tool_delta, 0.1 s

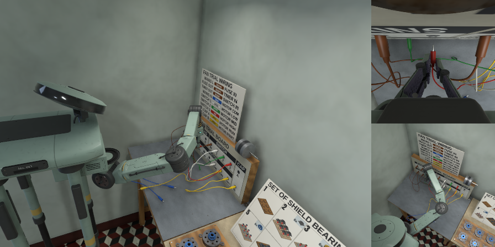R 123 739 1132, 13 99 6, 42 0 -91, 11. Base. Camera 867, 3 46 89, 100 -7 0

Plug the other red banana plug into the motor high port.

R497499537500500499490 B500500500
